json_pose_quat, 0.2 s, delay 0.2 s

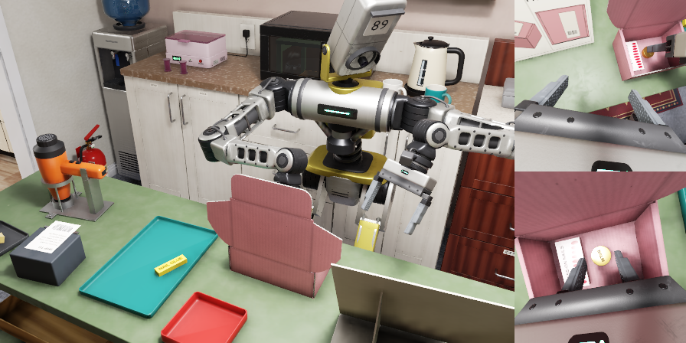R 527 -16 60, 40 -1 -92, -3 -100 0, 51. L 442 221 156, 51 -25 -82, -45 -89 0, 110. Base. Camera 1337 323 770, -78 -37 -50, -42 91 -2
{"right": {"position": [0.527, -0.016, 0.060], "rotation": [0.003, 0.978, -0.015, 0.206], "gripper": 0.051}, "left": {"position": [0.442, 0.221, 0.156], "rotation": [0.068, 0.929, -0.220, 0.290], "gripper": 0.110}, "base": [0.000, 0.000, 0.000]}

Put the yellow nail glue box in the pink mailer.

{"right": {"position": [0.520, -0.063, 0.116], "rotation": [0.009, 0.979, -0.051, 0.199]}, "left": {"position": [0.441, 0.221, 0.156]}}
